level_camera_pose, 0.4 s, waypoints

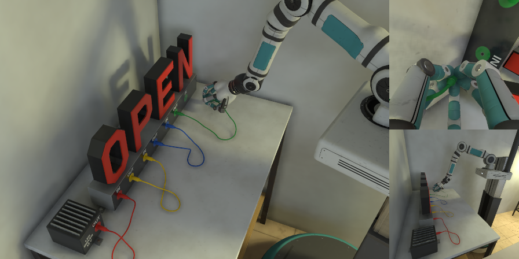R 53 1071 1282, -66 67 35, -19 -60 78, 8, tips 0 -13 144, 11 -4 143, 7 9 143, -7 10 143, -12 -3 143. Base. Camera 1117, 0 70 72, 100 0 0
R513768571434567535481440578008t500500500i500500500m500500500r500500500l500500500 B500500500

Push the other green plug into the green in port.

R513760568422551536488431572000t500512492i482506487m489485487r510485488l518505488
